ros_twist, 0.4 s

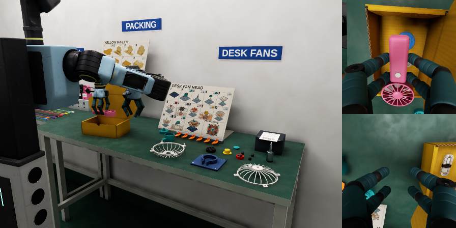R 456 -194 137, 0 0 -100, 0 100 0, 30, tips 19 -23 131, 19 23 131, -19 23 131, -19 -23 131. L 467 17 129, -1 1 -100, 100 6 -1, 22, tips 19 19 131, 19 -20 131, -19 -20 131, -19 18 131. Base. Camera -690 -818 455, 91 33 -24, 34 -94 0

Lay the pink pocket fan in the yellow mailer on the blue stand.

right_twist: {linear: {x: 0.000, y: -0.001, z: 0.000}, angular: {x: 0.00, y: 0.00, z: 0.00}}
right_gripper: {position: 0.030}
right_thumb: {thumb_x: 0.000, thumb_y: 0.000, thumb_z: 0.000}
right_index: {index_x: 0.000, index_y: 0.000, index_z: 0.000}
right_middle: {middle_x: 0.000, middle_y: 0.000, middle_z: 0.000}
right_ring: {ring_x: 0.000, ring_y: 0.000, ring_z: 0.000}
left_twist: {linear: {x: 0.003, y: -0.001, z: 0.000}, angular: {x: -0.01, y: 0.01, z: -0.02}}
left_gripper: {position: 0.008}
left_thumb: {thumb_x: 0.000, thumb_y: 0.000, thumb_z: 0.000}
left_index: {index_x: 0.000, index_y: 0.000, index_z: 0.000}
left_middle: {middle_x: 0.000, middle_y: 0.000, middle_z: 0.000}
left_ring: {ring_x: 0.000, ring_y: 0.000, ring_z: 0.000}
cmd_vel: {linear: {x: 0.000, y: 0.000}, angular: {z: 0.000}}
